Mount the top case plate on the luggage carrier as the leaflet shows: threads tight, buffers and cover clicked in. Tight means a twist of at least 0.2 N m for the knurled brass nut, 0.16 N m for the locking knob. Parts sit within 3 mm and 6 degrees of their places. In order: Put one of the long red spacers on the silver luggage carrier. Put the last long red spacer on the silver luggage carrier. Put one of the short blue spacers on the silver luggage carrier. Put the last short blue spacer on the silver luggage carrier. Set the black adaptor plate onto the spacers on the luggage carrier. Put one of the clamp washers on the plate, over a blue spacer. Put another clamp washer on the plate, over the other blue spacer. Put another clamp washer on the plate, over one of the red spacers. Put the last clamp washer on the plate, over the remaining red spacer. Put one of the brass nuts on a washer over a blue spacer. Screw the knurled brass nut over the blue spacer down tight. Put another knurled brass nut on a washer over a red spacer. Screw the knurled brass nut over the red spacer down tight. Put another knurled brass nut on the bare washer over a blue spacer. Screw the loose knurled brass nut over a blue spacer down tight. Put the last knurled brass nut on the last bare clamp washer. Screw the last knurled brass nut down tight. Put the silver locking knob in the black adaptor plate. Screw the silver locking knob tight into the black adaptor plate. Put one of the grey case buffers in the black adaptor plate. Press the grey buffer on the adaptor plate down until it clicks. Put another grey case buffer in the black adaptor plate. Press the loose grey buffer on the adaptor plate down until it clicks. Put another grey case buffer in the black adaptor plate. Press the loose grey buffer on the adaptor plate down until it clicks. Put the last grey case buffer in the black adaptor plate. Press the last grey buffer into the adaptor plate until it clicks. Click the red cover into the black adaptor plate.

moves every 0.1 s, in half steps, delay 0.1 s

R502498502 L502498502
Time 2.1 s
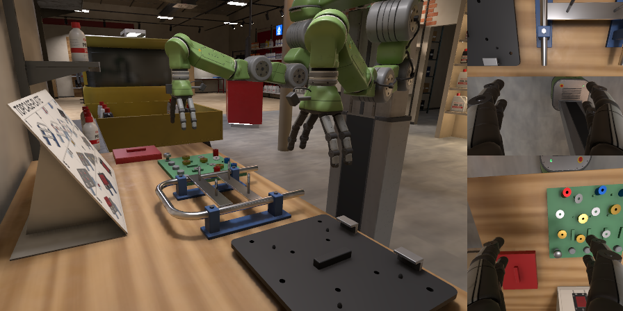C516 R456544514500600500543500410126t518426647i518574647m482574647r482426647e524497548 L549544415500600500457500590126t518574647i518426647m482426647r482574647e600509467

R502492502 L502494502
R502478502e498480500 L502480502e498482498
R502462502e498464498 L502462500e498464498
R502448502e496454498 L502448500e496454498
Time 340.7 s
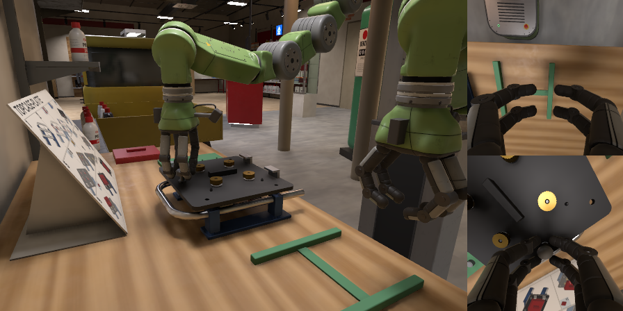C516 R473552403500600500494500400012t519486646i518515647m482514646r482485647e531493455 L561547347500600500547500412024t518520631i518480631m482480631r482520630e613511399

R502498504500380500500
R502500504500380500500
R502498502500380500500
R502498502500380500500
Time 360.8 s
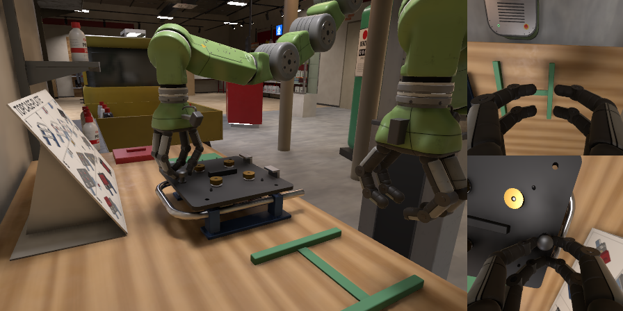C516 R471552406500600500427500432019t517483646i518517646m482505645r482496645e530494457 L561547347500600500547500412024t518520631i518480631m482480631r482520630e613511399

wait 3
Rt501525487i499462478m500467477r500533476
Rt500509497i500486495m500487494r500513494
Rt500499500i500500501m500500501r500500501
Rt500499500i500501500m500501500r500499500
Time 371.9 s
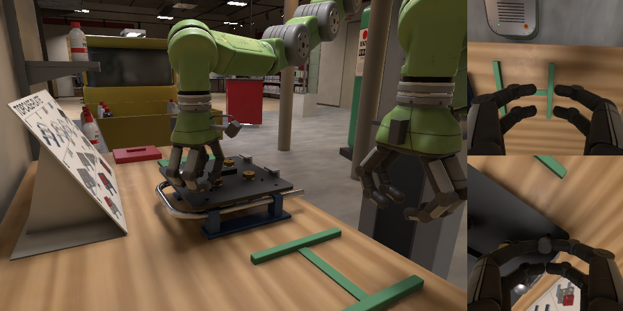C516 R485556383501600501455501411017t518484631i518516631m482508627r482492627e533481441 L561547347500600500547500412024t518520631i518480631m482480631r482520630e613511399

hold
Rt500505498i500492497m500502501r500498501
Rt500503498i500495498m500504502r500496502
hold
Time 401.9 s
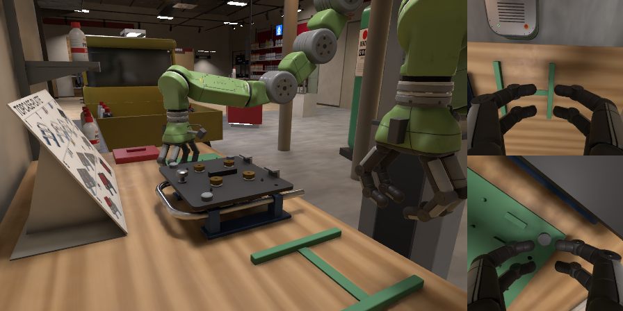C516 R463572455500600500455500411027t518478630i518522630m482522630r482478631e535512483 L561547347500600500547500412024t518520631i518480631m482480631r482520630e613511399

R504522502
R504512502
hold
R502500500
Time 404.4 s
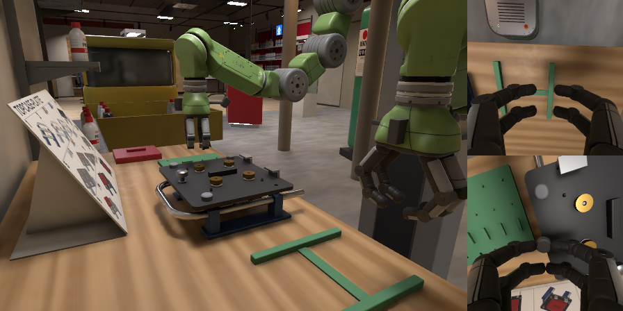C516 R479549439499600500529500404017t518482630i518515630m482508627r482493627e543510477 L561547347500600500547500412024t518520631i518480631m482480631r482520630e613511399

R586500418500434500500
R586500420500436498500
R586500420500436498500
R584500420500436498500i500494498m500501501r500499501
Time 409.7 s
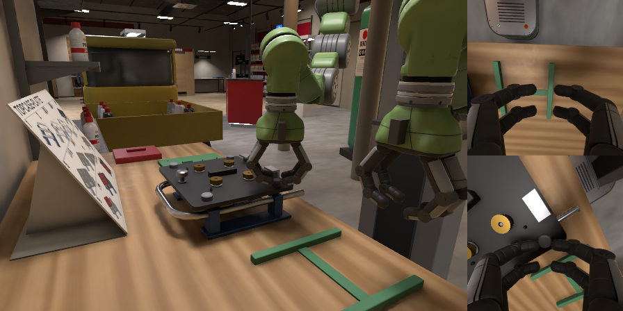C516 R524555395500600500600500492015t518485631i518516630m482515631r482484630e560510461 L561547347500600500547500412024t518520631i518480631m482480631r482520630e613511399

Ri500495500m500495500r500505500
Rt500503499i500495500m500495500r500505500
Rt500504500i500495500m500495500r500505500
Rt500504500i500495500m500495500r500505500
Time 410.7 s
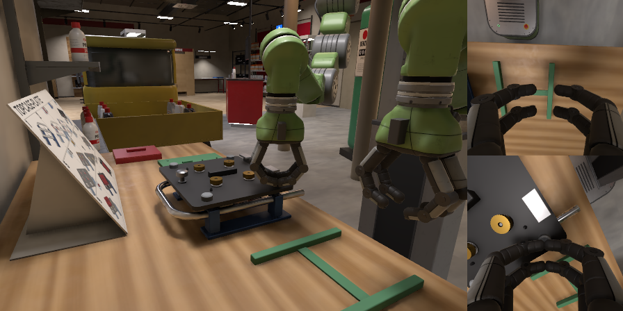C516 R524556395500600500600500492000t518493631i518506631m482506631r482494631e560510461 L561547347500600500547500412024t518520631i518480631m482480631r482520630e613511399

R502508504
R502512502
R502516502t500503499i500495498m500494497r500506497
R502522504t500505498i500492496m500490494r500510494
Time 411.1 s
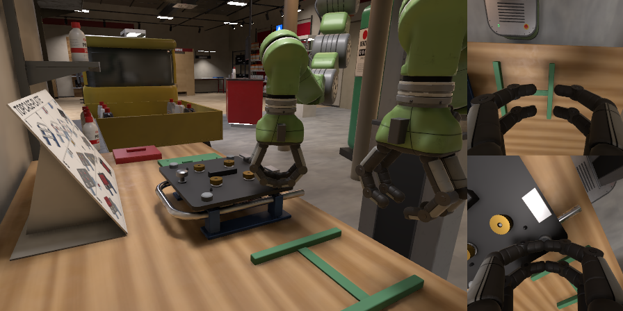C516 R524556395499600500600501492000t518493629i518505629m482505631r482494631e560510461 L562547347500600500547500412024t518520631i518480631m482480631r482520630e613511399

R502526504t500506497i500490495m500488492r500512493
R502526502
R502526504
hold
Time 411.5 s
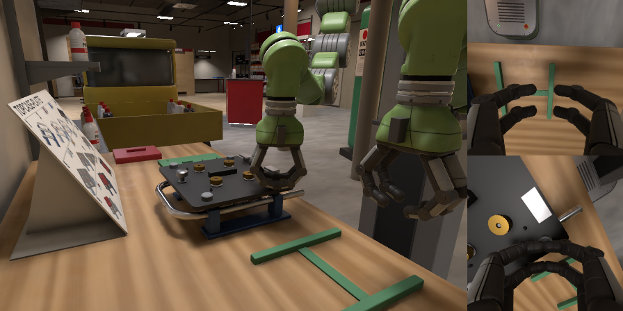C516 R524557395499600500600501492000t518494627i518505627m482505631r482494631e560510461 L562547347500600500547500412024t518520631i518480631m482480631r482520630e612511398

hold
R501498506t500504500i500493499m500491494r500509494
R497474514500502498500t500497502i500502501m500500497r500500497
R474462540498510500500t500489502i500512502m500511499r500490499
R453462572498518500500t500487502i500515501m500515500r500486500
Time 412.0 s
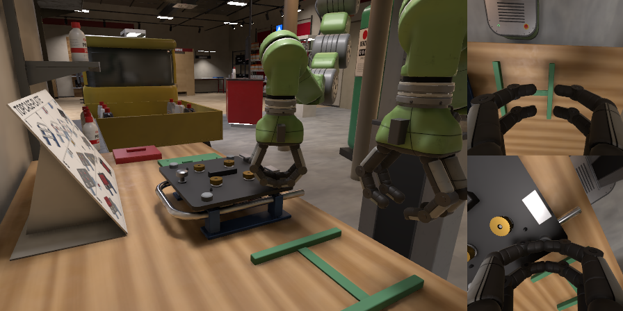C516 R523554396500600501600500490000t518492629i518506629m482506630r482493630e560509463 L561548347500600500547500412024t518520631i518480631m482480631r482520630e612511398

R442472595500522500500i500513502
R438480600500522500500t500496500i500507501
R434488602500524500500
R429494604502524500500
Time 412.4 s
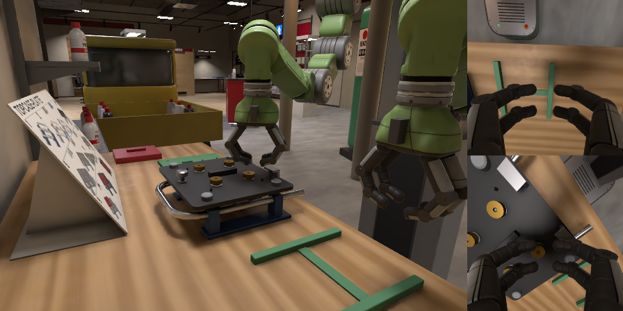C516 R511549415500600499597500475023t518480631i518520630m482520631r482480630e557510473 L561547347500600500547500412024t518520631i518480631m482480631r482520630e613511399

R427498603502526500500
R427500605502526500500
R429500608502526500500
R429498608502524500500
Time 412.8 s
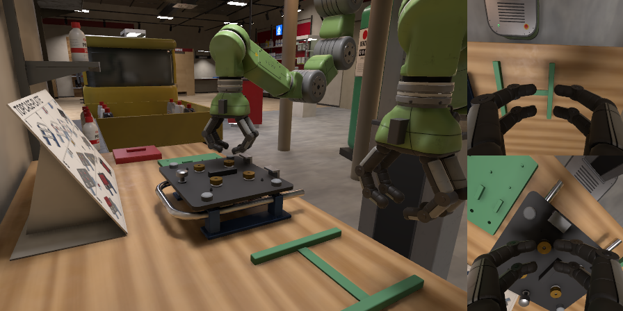C516 R497549434500600499592500460024t518480630i518520630m482520631r482480630e555511480 L561547347500600500547500412024t518520631i518480631m482480631r482520630e613511398

R431502604502524500500
R432506602500524500500
R434512598500524502500
R436514594502524502500
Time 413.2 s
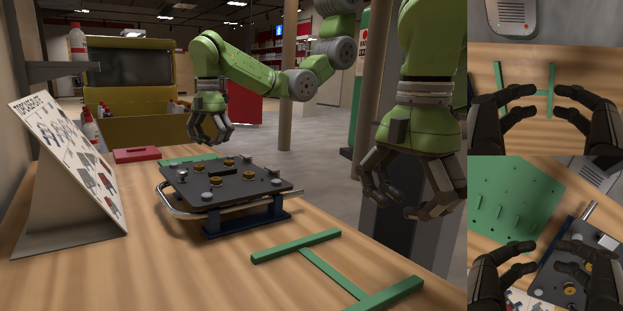C516 R483550456501600499583499445024t518480630i518520630m482520631r482480630e550510486 L561547347500600500547500412024t518520631i518480631m482480631r482520630e613511399

R439518590502522502500
R441518589502522502500
R443520587502522502500
R443520587502522502500
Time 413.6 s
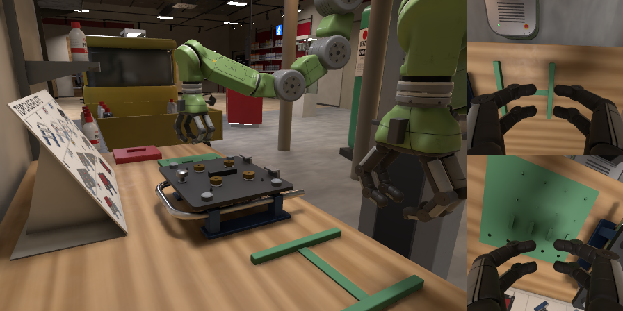C516 R470554475501600499573499432024t518480630i518520630m482520631r482480630e542510492 L561547347500600500547500412024t518520631i518480631m482480631r482520630e613511399

R443522587502520502500
R441522587500520502500
R441520587500522502500
R441520587502522502500
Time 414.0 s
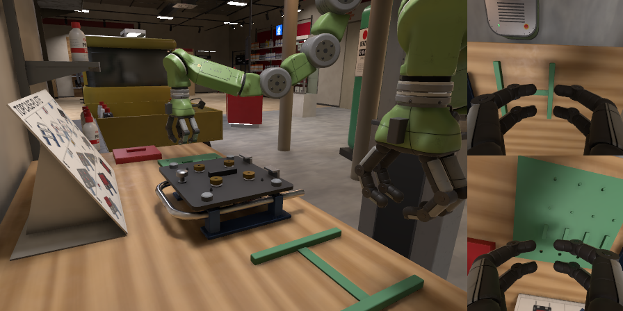C516 R457559493501600500562499421024t518480630i518520630m482520631r482480630e533508498 L561547347500600500547500412024t518520631i518480631m482480631r482520630e613511399

R443520587502522502500
R444518583500520502500
R451516573500516502500
R460512558502512502500
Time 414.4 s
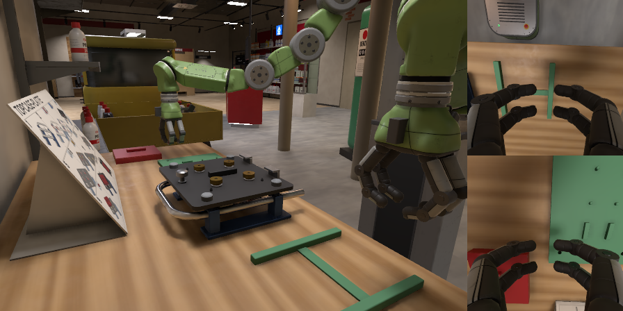C516 R445563511501600500549499413024t518480630i518520630m482520631r482480630e522501505 L561547347500600500547500412024t518520631i518480631m482480631r482520630e613511399

R479506532
hold
R502498498
hold
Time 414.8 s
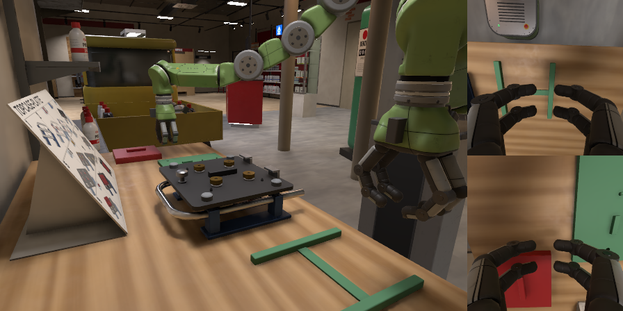C516 R440565520501600500544500410024t518480630i518520630m482520631r482480630e516495509 L561547347500600500547500412024t518520631i518480631m482480631r482520630e613511399

R502496498500500502500 B501500500
B507496500
R502498500 B519489500
B531481500
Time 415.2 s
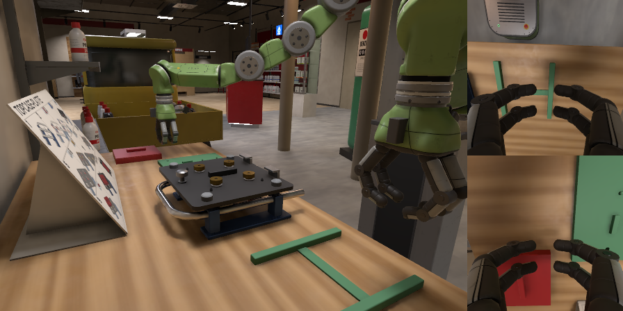C516 R439565519500600500544500410024t518480630i518520630m482520631r482480630e515496509 L561547347500600500547500412024t518520631i518480631m482480631r482520630e612511399

B540477500
B543475501
B541476501
B533480500
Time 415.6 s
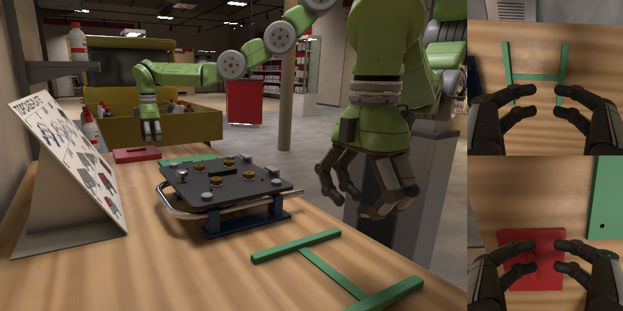C516 R421565520500600500544500410024t518480630i518520630m482520631r482480630e497495510 L543547348500600500547500412024t518520631i518480631m482480631r482520630e594511399

B521488500
hold
hold
hold
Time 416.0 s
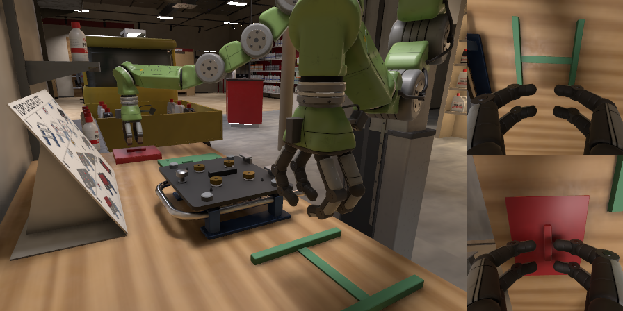C516 R409566521500600500544500410024t518480630i518520630m482520631r482480630e487497511 L531547349501600500547499412024t518520631i518480631m482480631r482520630e584511401

hold
hold
hold
hold
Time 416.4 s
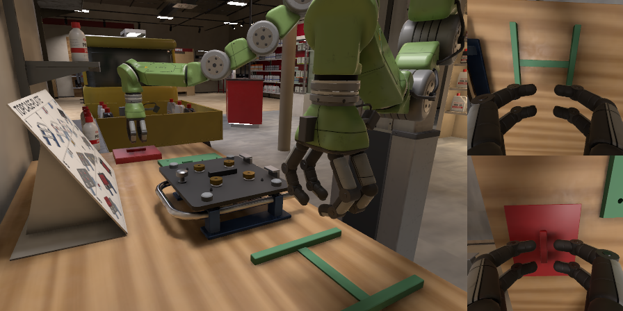C516 R411565520500600500544500410024t518480630i518520630m482520631r482480630e486495511 L532547349500600500547500412024t518520631i518480631m482480631r482520630e583511400

hold
hold
hold
R506514499
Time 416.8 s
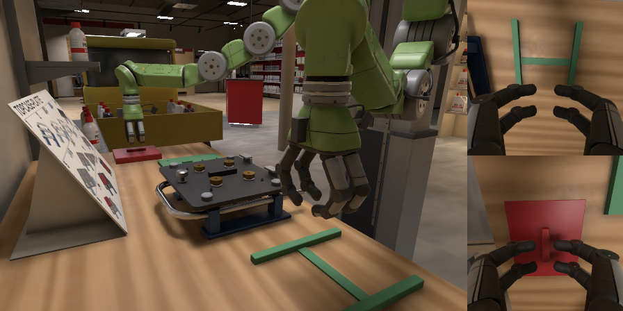C516 R410565521500600500544500410024t518480630i518520630m482520631r482480630e487496511 L532547349500600500547500412024t518520631i518480631m482480631r482520630e583511400

R502534498
R500538496
R500530498
R504514500
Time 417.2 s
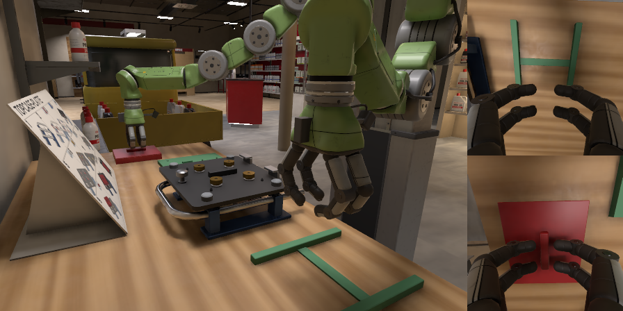C516 R410571520500600500544500410024t518480630i518520630m482520631r482480630e486495511 L532547349500600500547500412024t518520631i518480631m482480631r482520630e583511400

R506502501
R504496498500502502500
R504498498
hold
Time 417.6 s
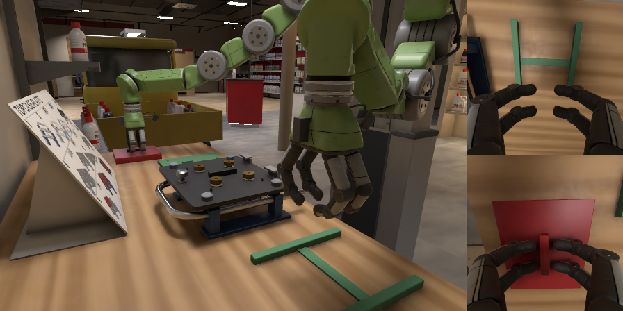C516 R410573520500600500543500410024t518480630i518520630m482520631r482480630e486496511 L532547349500600500547500412024t518520631i518480631m482480631r482520630e583511400

hold
hold
R504496498
hold
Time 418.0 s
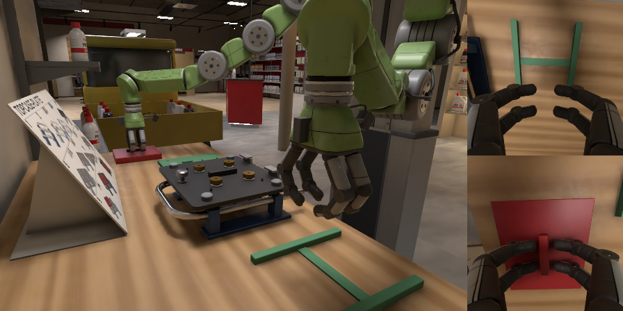C516 R410573520500600500543500410024t518480630i518520630m482520631r482480630e486496511 L532547349500600500547500412024t518520631i518480631m482480631r482520630e583511400

hold
hold
hold
Rt500506500i500495500m500495500r500505500
hold
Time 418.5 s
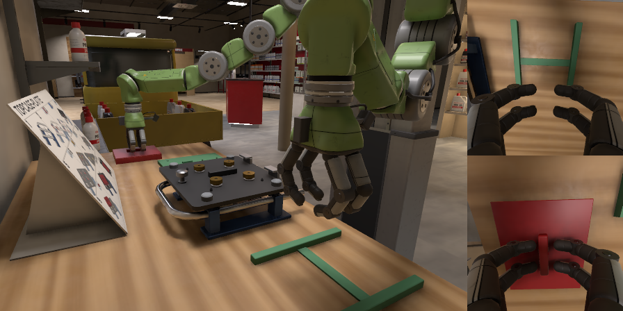C516 R410573520500600500543500410024t518480630i518520630m482520631r482480630e486496510 L532547349500600500547500412024t518520631i518480631m482480631r482520630e583511400

Ri500495500m500495500r500505500
Rt500498500i500495500m500495500r500505500
Ri500495500m500495500r500505500
Ri500495500m500495500r500505500
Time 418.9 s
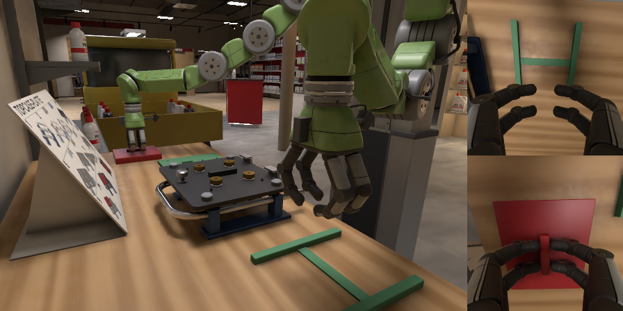C516 R410573520500600500543500410013t518485630i518515631m482515631r482485630e486496511 L532547349500600500547500412024t518520631i518480631m482480631r482520630e583511400

Rt500503499i500496498m500496498r500504498
Rt500510495i500487491m500487491r500514491
Rt500515491i500479484m500479484r500522484
Rt500514491i500478484m500477483r500523483
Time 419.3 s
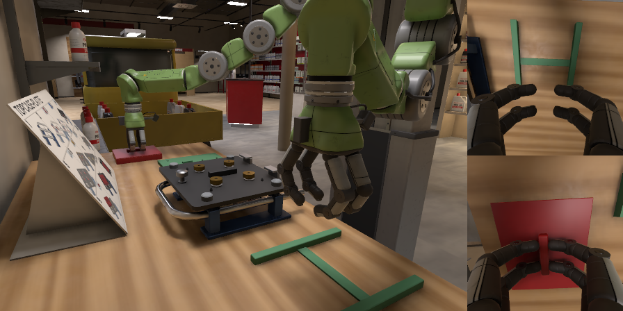C516 R410573520500600500543500410009t518486629i518511630m482512630r482487630e486496510 L532547349500600500547500412024t518520631i518480631m482480631r482520630e583511400

hold
Rm500478484
R507486495
R511468487500504500500
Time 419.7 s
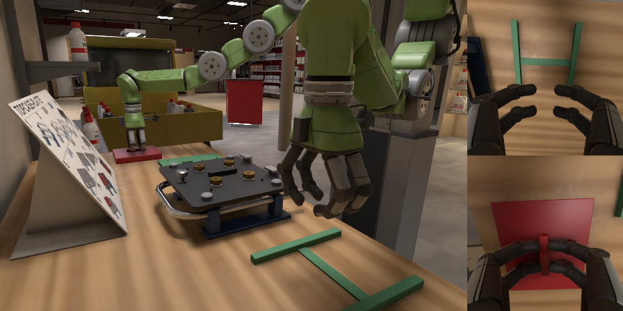C516 R410573520500600500543500410009t518487629i518511630m482512630r482487630e486496510 L532547349500600500547500412024t518520631i518480631m482480631r482520630e583511400

R527458471500514500500
R548458446500524500500
R563462428500530500500
R566462420500534500500
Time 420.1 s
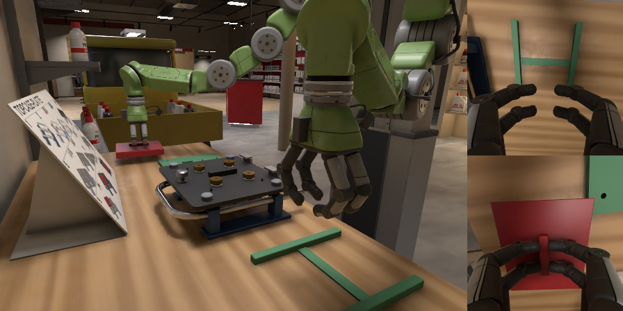C516 R417565512499600500532500405009t518487629i518511630m482512630r482487630e493502507 L532547349500600500547500412024t518520631i518480631m482480631r482520630e583511400

R566462420500534498500
R566464422500534498500
R564464424500534498500
R564466424498534498500
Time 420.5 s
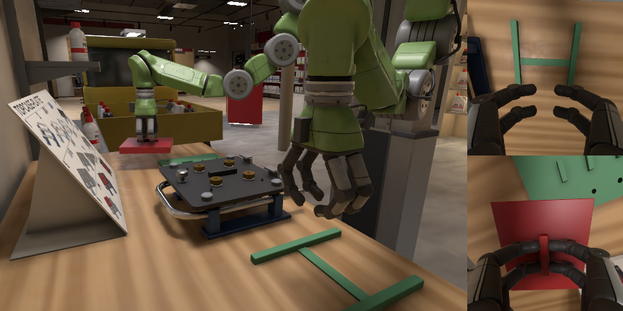C516 R430558496499600501508501400009t518487629i518511630m482512630r482487630e505510500 L532547349500600500547500412024t518520631i518480631m482480631r482520630e583511400

R566464422498534498500
R566464422498534498500
R566466420500534498500
R568470418500536498500
